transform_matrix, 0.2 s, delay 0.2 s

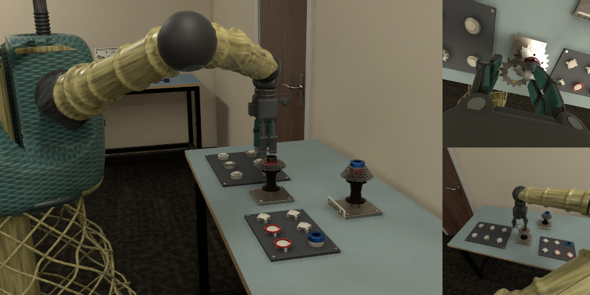R 604 -367 159, 0 2 -100, -28 -96 -2, 63. Base. Camera -95 -1577 564, 40 87 -28, 91 -42 -3
matrix: 0.959 -0.284 -0.001 0.604 -0.284 -0.959 0.020 -0.367 -0.007 -0.019 -1.000 0.159; gripper: 0.063
base: 0.000 0.000 0.000

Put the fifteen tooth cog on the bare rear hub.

matrix: 0.976 -0.217 -0.003 0.608 -0.216 -0.976 0.011 -0.399 -0.006 -0.010 -1.000 0.148; gripper: 0.053
